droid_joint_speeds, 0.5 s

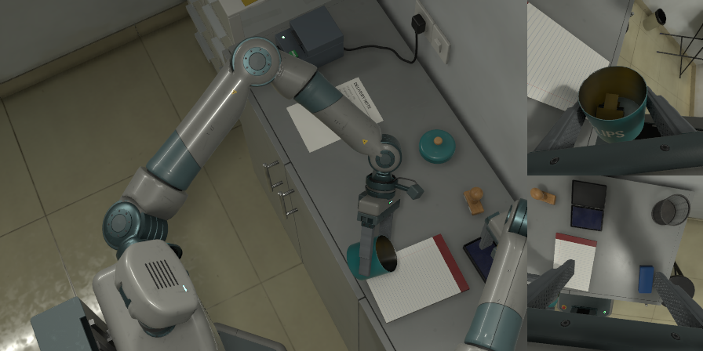R joints 120 24 -106 68 -64 98 -139, 697 -191 299, 0 0 -100, 0 -100 0, 128. L joints 113 26 -128 99 -18 52 -25, 516 4 106, -41 -58 -71, -66 -35 67, 86. Torso joints 649. Camera 200 -524 1864, 10 43 -90, 90 -42 -11

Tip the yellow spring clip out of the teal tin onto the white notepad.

[0.00, 0.00, 0.00, 0.00, 0.00, 0.00, 0.00, 0.00, -0.16, -0.11, 0.02, -0.10, 0.21, 0.10, 0.43, 0.41, 0.000]
